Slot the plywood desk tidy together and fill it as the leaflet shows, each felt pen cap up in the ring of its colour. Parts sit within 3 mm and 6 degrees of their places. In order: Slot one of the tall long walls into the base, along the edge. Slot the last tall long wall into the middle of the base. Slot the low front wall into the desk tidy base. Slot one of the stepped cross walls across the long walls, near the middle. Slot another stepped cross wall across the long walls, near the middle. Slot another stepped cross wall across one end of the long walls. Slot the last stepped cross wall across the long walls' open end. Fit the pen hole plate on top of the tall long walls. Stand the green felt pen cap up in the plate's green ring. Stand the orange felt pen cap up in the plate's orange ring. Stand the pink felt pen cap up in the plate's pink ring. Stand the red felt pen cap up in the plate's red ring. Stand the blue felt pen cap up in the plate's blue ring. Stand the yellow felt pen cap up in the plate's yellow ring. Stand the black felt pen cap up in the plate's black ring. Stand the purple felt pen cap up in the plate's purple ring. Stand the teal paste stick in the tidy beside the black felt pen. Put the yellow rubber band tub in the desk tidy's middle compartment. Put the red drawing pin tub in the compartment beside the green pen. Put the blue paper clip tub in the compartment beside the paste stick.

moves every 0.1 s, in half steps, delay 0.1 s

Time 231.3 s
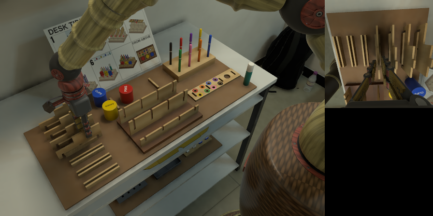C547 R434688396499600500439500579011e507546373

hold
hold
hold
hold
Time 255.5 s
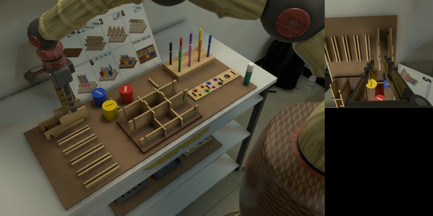C547 R419676416501600501438500579030e504553381

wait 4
R504496501
hold
hold
R504496501
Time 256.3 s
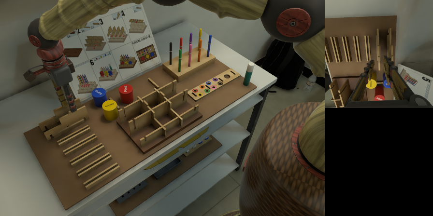C547 R419676416500600501438499578030e504553381

hold
R503498503
R502510501498502499500
R502526501
R503544500
R504550501499500502500
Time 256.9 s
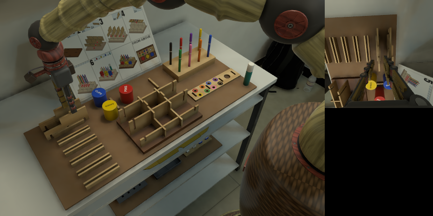C547 R419679416501600500439500579030e503556382

R504540501
R503520500
R503506500
hold
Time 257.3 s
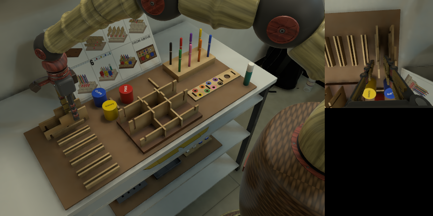C547 R419688416500600499439501579030e502562383

R504496501
R504496501500500500470
hold
R503496500
hold
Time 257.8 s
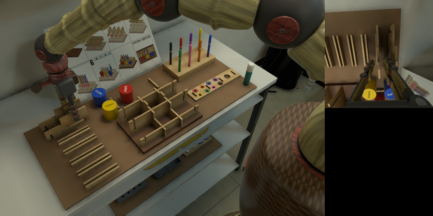C547 R419688416501600499439501579030e501562383

hold
hold
hold
hold
